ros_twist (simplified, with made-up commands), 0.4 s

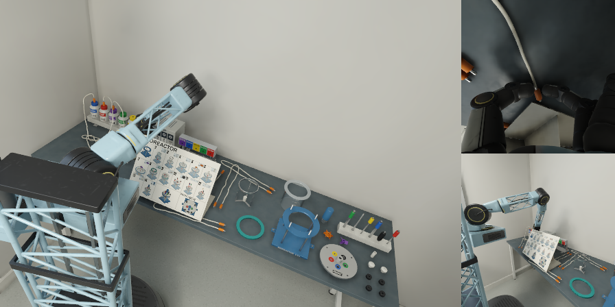R 662 24 809, -14 -12 -98, 35 -93 6, 13, tips 0 -19 158, 30 125 157, 0 17 160, -30 120 161. Base. Camera -588 -432 2015, 78 1 -62, 15 -97 17

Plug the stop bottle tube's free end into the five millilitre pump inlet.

twist: {linear: {x: 0.000, y: -0.001, z: -0.010}, angular: {x: 0.00, y: 0.00, z: 0.00}}
gripper: {position: 0.000}
thumb: {thumb_x: 0.000, thumb_y: 0.009, thumb_z: 0.000}
index: {index_x: 0.000, index_y: 0.000, index_z: 0.000}
middle: {middle_x: 0.000, middle_y: -0.014, middle_z: 0.000}
ring: {ring_x: 0.000, ring_y: 0.000, ring_z: 0.000}
cmd_vel: {linear: {x: 0.000, y: 0.000}, angular: {z: 0.000}}
